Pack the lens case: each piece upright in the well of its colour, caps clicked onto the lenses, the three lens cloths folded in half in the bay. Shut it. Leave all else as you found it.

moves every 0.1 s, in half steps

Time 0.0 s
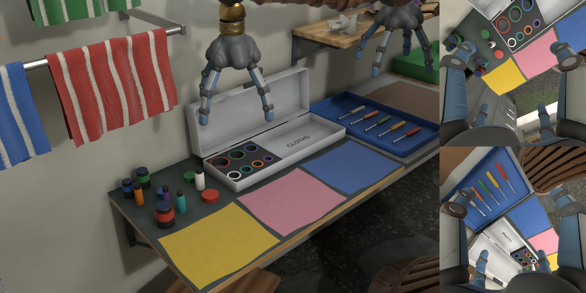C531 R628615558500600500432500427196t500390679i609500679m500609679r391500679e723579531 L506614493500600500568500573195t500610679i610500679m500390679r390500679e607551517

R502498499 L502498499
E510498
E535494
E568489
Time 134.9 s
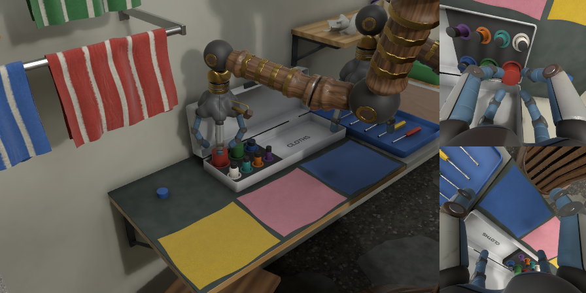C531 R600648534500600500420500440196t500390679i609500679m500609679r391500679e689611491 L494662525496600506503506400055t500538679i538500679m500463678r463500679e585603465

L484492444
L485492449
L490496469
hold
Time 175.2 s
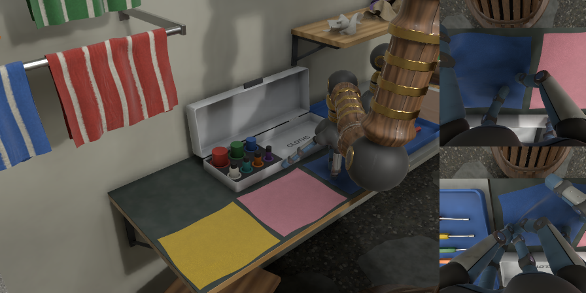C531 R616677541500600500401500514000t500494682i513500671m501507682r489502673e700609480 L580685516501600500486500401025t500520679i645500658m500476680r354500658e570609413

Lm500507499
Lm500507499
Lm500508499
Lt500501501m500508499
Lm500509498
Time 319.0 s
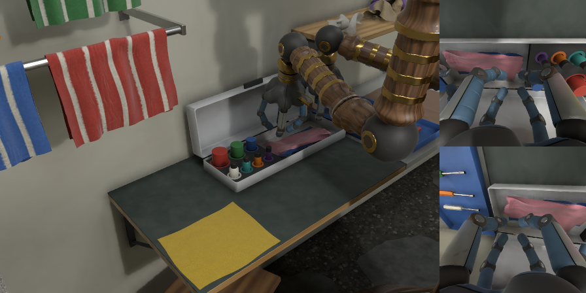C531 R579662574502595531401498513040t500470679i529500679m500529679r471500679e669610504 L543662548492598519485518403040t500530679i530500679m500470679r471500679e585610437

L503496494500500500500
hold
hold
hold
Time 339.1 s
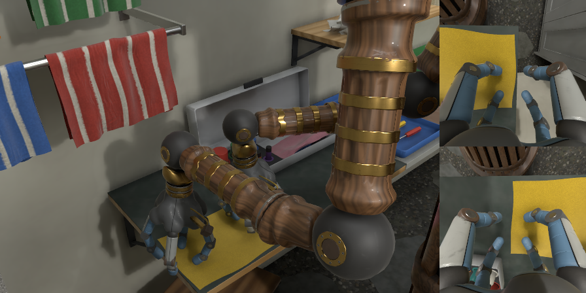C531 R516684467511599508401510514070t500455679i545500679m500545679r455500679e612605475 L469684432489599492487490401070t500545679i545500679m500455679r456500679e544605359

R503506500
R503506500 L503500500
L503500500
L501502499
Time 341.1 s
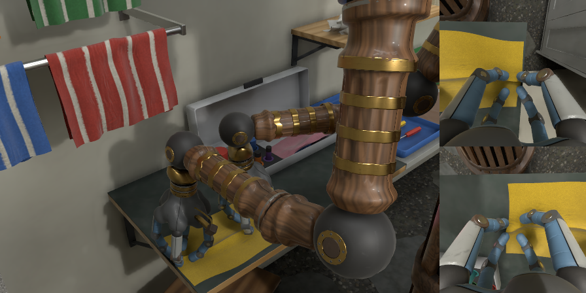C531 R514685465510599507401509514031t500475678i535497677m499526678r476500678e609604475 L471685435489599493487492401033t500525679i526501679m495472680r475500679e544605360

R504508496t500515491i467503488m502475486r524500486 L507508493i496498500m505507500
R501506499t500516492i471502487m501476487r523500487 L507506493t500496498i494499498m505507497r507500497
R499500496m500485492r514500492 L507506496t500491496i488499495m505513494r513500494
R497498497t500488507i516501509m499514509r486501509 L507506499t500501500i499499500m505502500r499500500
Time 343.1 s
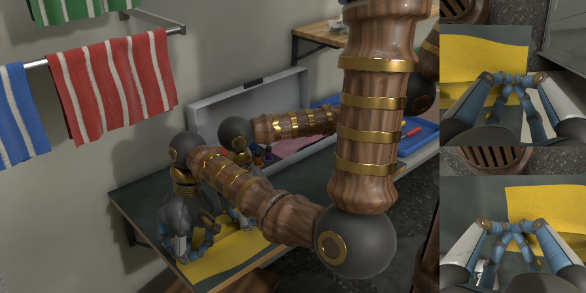C531 R513687464510599508401509514003t500486674i511498672m500509672r489500673e608604474 L473686436490599493487492401012t500517679i516502678m498485678r482500679e545605360

Lt500495500i497497501m502503501r506500500
Lt500495500i496498501m502504501r506500500
Lt500494499i496498500m502505500r507500499
Lt500493499i495498500m502505500r509501498
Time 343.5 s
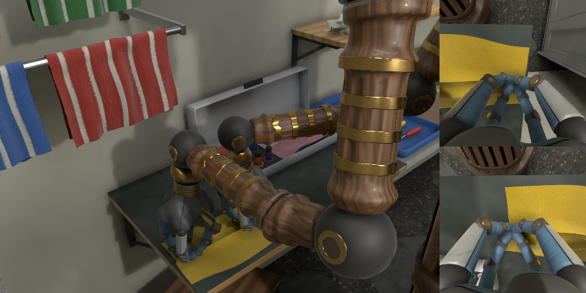C531 R513687464510599508401509514003t500487674i511498672m500509672r489500673e608604474 L473685436490599493487492401005t500513680i513502679m498488680r486499681e545605360

Lt500492499i494498500m502507500r504501498
Lt500494498i493498499m502508501
Lt500497497i491498500m502502498
Lt500488494i487498493m502512493r516501493
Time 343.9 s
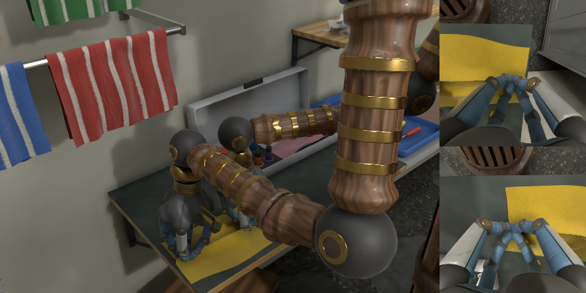C531 R513687464510599508401509514003t500487674i511498672m500509672r489500673e608604474 L473684436490599493487492401001t500512681i511502682m498491682r485501682e545605360

Lt500480489i477498484m502522483r528499484
R501504501 L500510497t500473484i468499474m503534475r536499476
R503502500 L500506497r534500476
R503500500 L500502497
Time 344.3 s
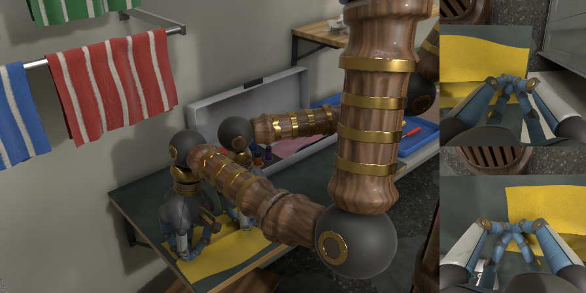C531 R512687464510599508401509514003t500487674i511498672m500509672r489500673e608604474 L473685436490599493487492401000t500509680i511501681m498489681r490500680e545605360

R503498500 L500500497
hold
Rr518500488
Rm500485490
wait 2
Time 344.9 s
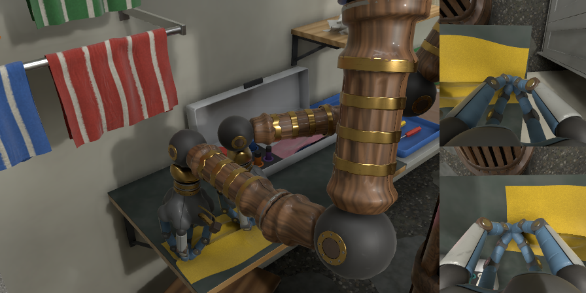C531 R513687464510599508401508514002t500488674i510498672m501509672r489500674e608604474 L473685436490599493487492401000t500509680i511501681m499489681r490500680e545605360

Ri486502491
hold
R503498500
R503496500 L500498497
R503494500 L500496497
R503492500t500510494 L501494499
R503492500 L501492499
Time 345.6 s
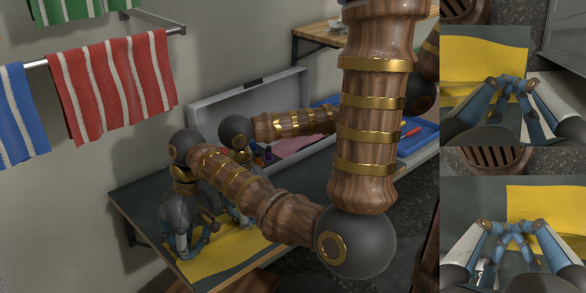C531 R513686464510599508401508514002t500488674i510498672m501509672r489501674e608604474 L473684436490599493487492401000t500508680i511501681m499489681r490500680e545605359

R503490500 L503492500
R501490499 L504492499
R501490499 L504490499
R503488500 L501488499
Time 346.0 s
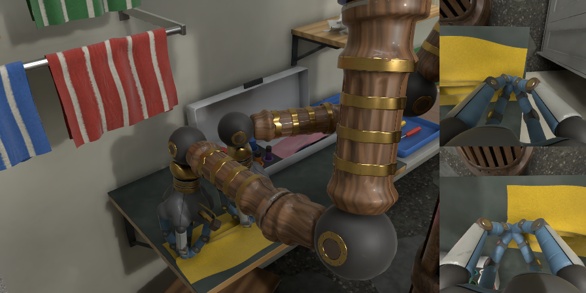C531 R513684464510599508401508514001t500488674i510498672m501509672r489501674e609604474 L473683435490599493487492401000t500508680i511501681m499489681r490500680e545605359

R503486500 L500488500
R503488500 L501490501
L503494500
hold
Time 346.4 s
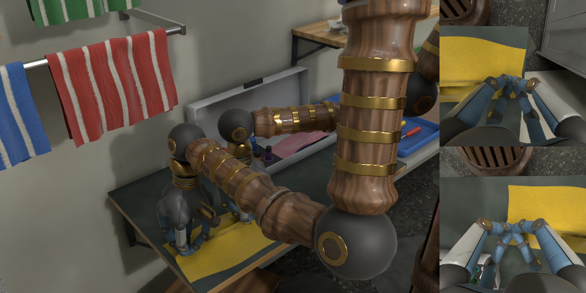C531 R513682464510599508401508514001t500488674i510498672m501509672r489501674e609604474 L473680435490599493487492401000t500508680i511501681m499489681r490500680e545605359

R500498500
L503498500
R503498500
hold
L503498500
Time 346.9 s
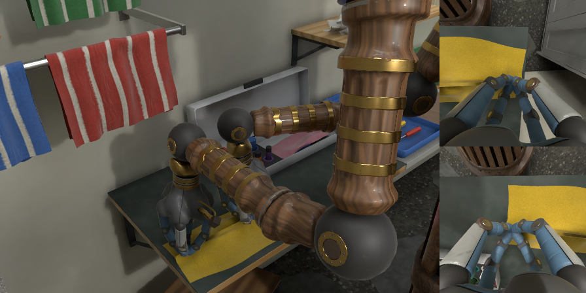C531 R513682464510599508401508514001t500488674i510498672m501509672r489501674e609604474 L473680436490599493487492401000t500508680i511501681m499489681r490500680e545605359

hold
L503498500
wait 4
R501494499 L503494500
R501490499 L503488500
R503486500 L503486497
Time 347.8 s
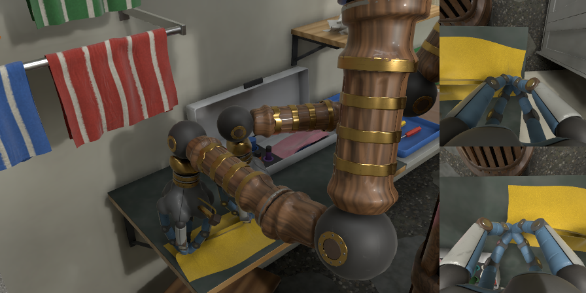C531 R512680464510599508401508514001t500488674i510498672m501509672r489501674e609604474 L473679436490599493487492401000t500508680i511501681m499489681r490500680e545605359

R503486500 L503486497
R503486500 L503484500
R503484500 L503482500
R503482500 L503482497
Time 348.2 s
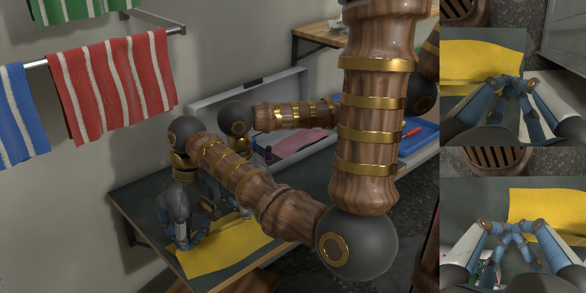C531 R512677464509599508401508514002t500488674i510498672m501509672r489501674e609604475 L473676435490599493487492401000t500508680i511501681m499489681r490500680e545604359

R503484500 L503482497
R503490500 L503488500
hold
hold
hold
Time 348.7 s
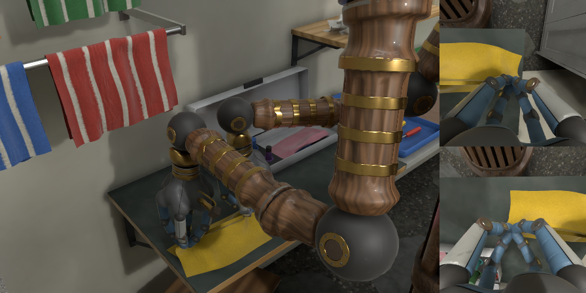C531 R513675464510599508401508514002t500488674i510498672m501509672r489501674e609604475 L473674435490599493487492401000t500508680i511501681m499489681r490500680e545604359

R503486500 L503484500
R501474501499500501500 L503472500501502499500
R501468504 L503468500
R504470504499500501500 L504468502
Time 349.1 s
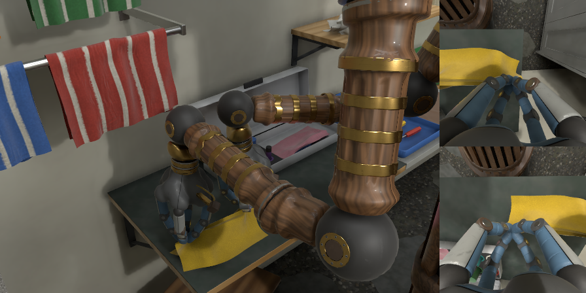C531 R512671464509599507401508514002t500488674i510498672m501509672r489501674e609604475 L473669435491599494486492401000t500508680i511501681m499489681r490500680e545604359

R505468506500500503500 L508466503503500497500
R511466512503500503500 L511462509507500499500
R516462515505500506500 L515460513511500500500
R523462519508500506500 L522462518513500499500
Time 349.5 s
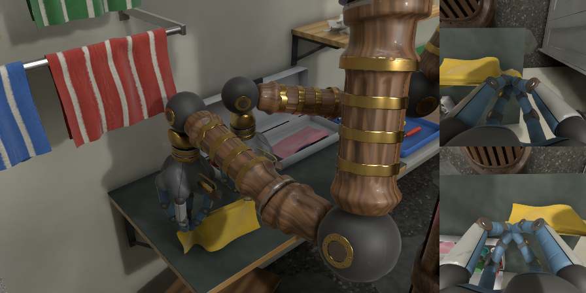C531 R514664467506599508401504514002t500488674i510498672m501509672r489501674e613605475 L475661438491600499486497401000t500508680i511501681m499489681r490500680e546604357

R540474534510500505500 L541474533510500499500
R559488549507500502500 L558488547507500502500
R567496557504500502500 L566494556504502502500e497500500
R567496557504500502500 L567494557506502500500
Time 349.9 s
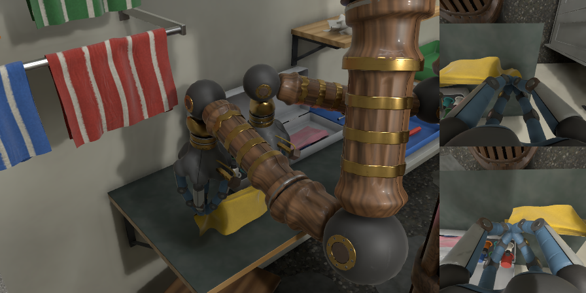C531 R525660477503599513401501514002t500488674i510498672m501509672r489501674e625609473 L486658447491599505485503401000t500508680i511501681m499489681r490500680e547604357

R567496557506500500500 L567496557506500500500
R567496557508500500500 L566496556506500500500
R568496555 L567494557506500500500
R569496556506500500500 L569494556506500500500
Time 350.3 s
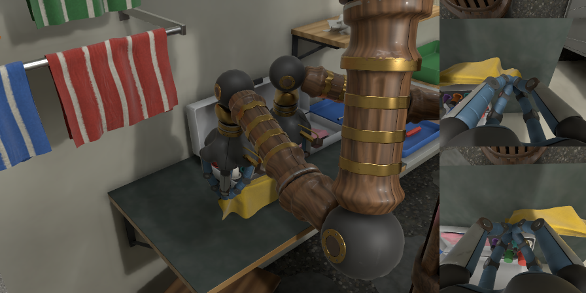C531 R537659488501599516401499514002t500488674i510498672m501509672r489501674e640611469 L499657459490599508485506401000t500508680i511501681m499489681r490500680e547605360

R567496557507500502500 L569494556506500500500
R567496557508500500500 L567496557506500500500
R567496557507500499500 L567496557506502500500
R567496557506500500500 L567494557506502500500
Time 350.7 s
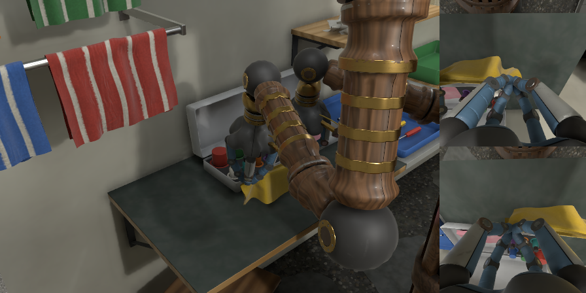C531 R552658501501598520401498513001t500488674i510498672m501509672r489501674e652611464 L513656472490599512485510402000t500508680i511501681m499489681r490500680e547607366

R566496556507500502500 L566494556506500500500
R566496556507502502500 L566494556506500500500
R567494557508500500500 L566494556507500502500e496510539
R567494557508500500500 L567492557507500502500e496508542
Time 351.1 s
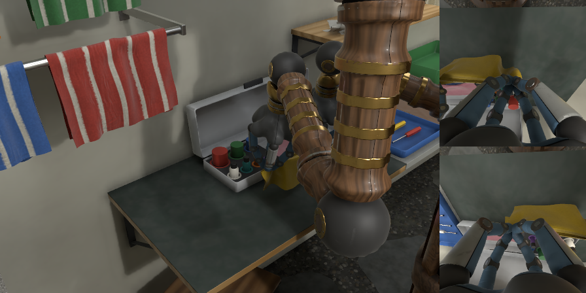C531 R566657514499597524401496513001t500488674i510498672m501509672r489501674e662610458 L528655485489598516485514402000t500508680i511501681m499489681r490500680e547609374

R565494557507500502500 L567494557506502500500
R565494557507500502500 L566494556506502500500
R566494556508500500500 L566494556507500502500
R565492557508500500500 L565492557507500502500
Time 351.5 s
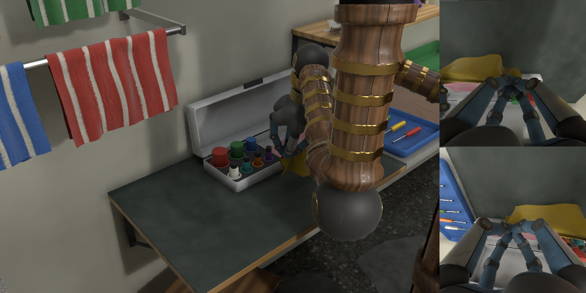C531 R582656529498596529401494513001t500488674i510498672m501509672r489501674e670608454 L544654500487597520484518403000t500508680i511501681m499489681r490500680e548610384

R563494556507500502500 L562492554507500502500
R560494556508502503500 L558492556507500502500
R545490557510502502500 L546490555507500502500
R532488555510500499500 L534488556507500502500
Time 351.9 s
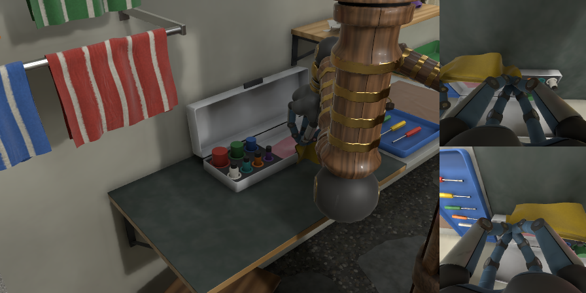C531 R595654543496594535401492513002t500488674i510498672m501509672r489501674e674607451 L556652513485596525484522404000t500508680i511501681m499489681r490500680e551611396

R525486556510500499500 L526486555510502502500
R524486552510500499500 L522486550510502502500
R515490530 L513492529
L505496509503500500500
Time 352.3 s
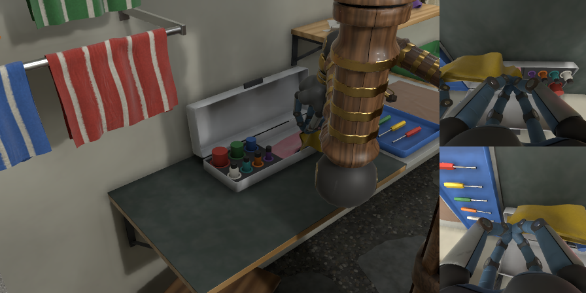C531 R599652554497592539401492512002t500488674i510498672m501509672r489501674e673607452 L561650524484594529483527405000t500508680i511501681m499489681r490500680e553611404

R500498497
hold
hold
hold
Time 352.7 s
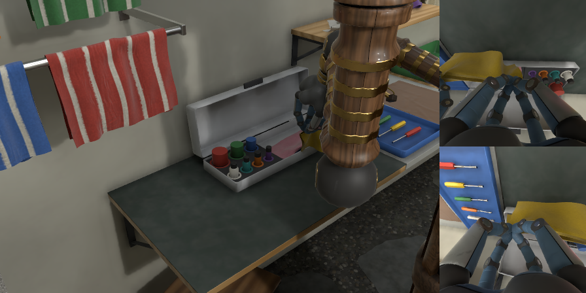C531 R599652554497592540401492512001t500488674i510498672m501509672r489501674e673607452 L561650524484594530483528405000t500508680i511501681m499489681r490500680e553611404

L499500496
R497498497 L497500494
hold
hold
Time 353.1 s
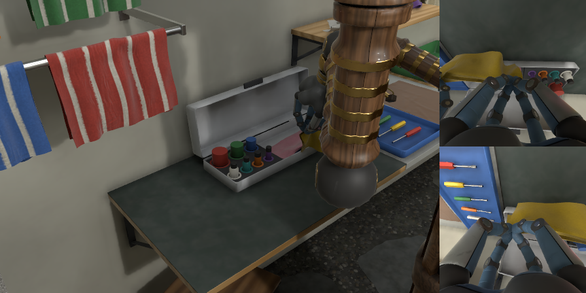C531 R599652554497592540401492512002t500488674i510498672m501509672r489501674e673607452 L561650523484594530483528405000t500508680i511501681m499489681r490500680e553611403

hold
hold
hold
hold
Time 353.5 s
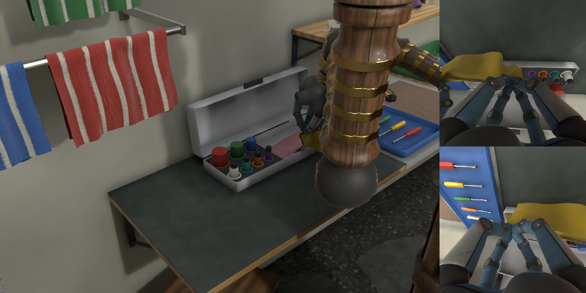C531 R599652554497592540401492512002t500488674i510498672m501509672r489501674e673607452 L561650523484594530483528405000t500508680i511501681m499489681r490500680e553611403

hold
hold
R497498500 L496498501
R484492518504500502500 L484494518501500504500
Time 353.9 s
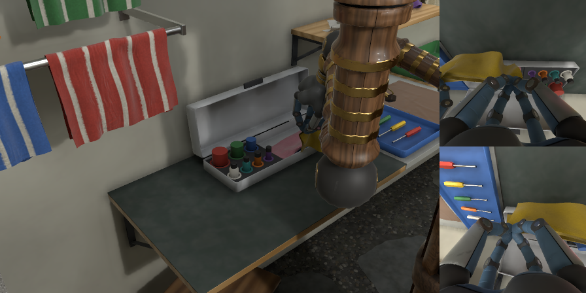C531 R598652554497591540401491512002t500488674i510498672m501509672r489501674e672607452 L560650524484594530483528405000t500508680i511501681m499489681r490500680e553611404

R469486537508500500500 L469490537503498509500
R463484545508500500500 L463490545504498510500
R462486547507500502500 L462492547504498510500
R460492545507500502500 L462498547503498509500
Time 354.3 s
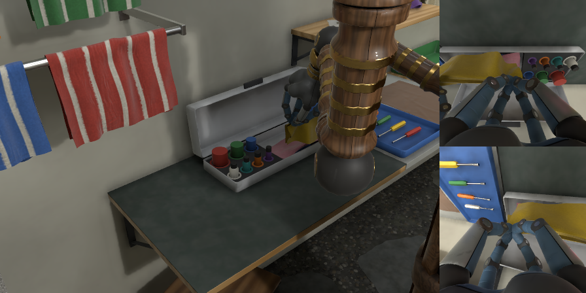C531 R590649565496589545401490511002t500488674i510498672m501509672r489501674e664609459 L552649535477592532483528406000t500508680i511501681m499489681r490500680e554610411

R460498545507500502500 L463502545503498509500
R462500544 L463504545503498509500
R463500545504500502500 L460506545503498509500
R462502547506500503500 L462508547503500509500
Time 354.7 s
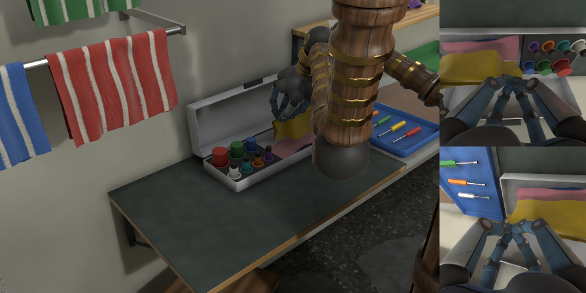C531 R581650576495588548401489511002t500488674i510498672m501509672r489501673e655611466 L543650546471590532482528406000t500508680i511501681m499489681r490500680e555609420

R460502545507500502500 L463506545501500507500
R465504538 L468510536
R471510530 L474516527501500501500
R475512526 L478520523501500501500
